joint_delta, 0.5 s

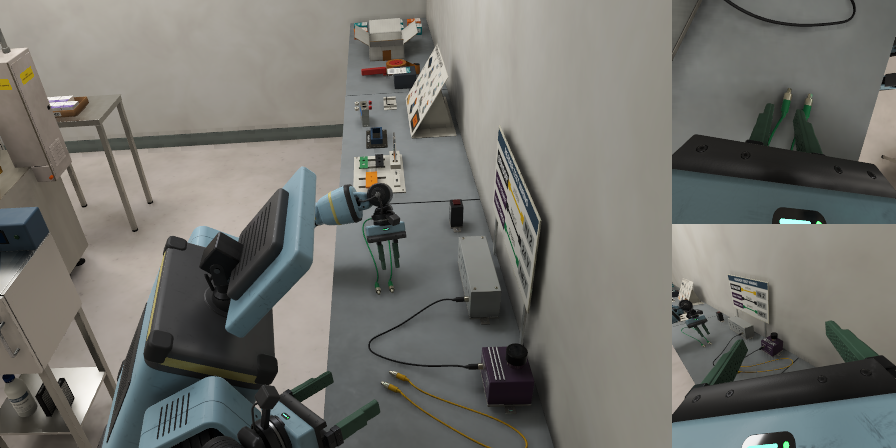R joints 55 68 53 138 -77 77 8, 330 -338 432, 86 50 -7, 50 -82 29, 110. L joints 86 60 -39 79 -78 99 -74, 536 403 67, 1 -54 -84, -100 0 -1, 29. Torso joints 369. Base. Camera 301 -937 1163, 5 82 -57, 99 -12 -9

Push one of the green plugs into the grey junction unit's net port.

L436495490528485430501500
